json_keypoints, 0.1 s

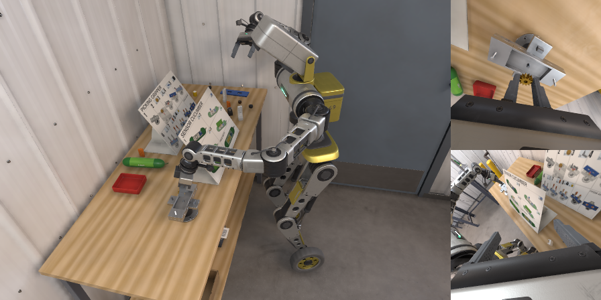R 238 -342 1223, 51 59 -62, 58 -77 -25, 110. L 602 291 973, 33 -5 -94, 14 99 0, 26. Base. Camera 487 1186 1883, -6 -77 -63, -99 14 -7
{"right": {"points": [175.8, -413.4, 1297.4, 199.6, -292.0, 1239.7, 275.4, -392.3, 1206.6]}, "left": {"points": [562.0, 296.2, 1085.6, 605.1, 313.4, 972.6, 598.8, 268.1, 972.6]}, "base": [0.0, 0.0, 0.000]}

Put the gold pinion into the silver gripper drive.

{"right": {"points": [175.7, -413.4, 1297.4, 199.6, -292.1, 1239.7, 275.4, -392.4, 1206.5]}, "left": {"points": [561.8, 296.3, 1067.5, 603.4, 300.9, 954.6, 600.5, 280.7, 954.6]}}
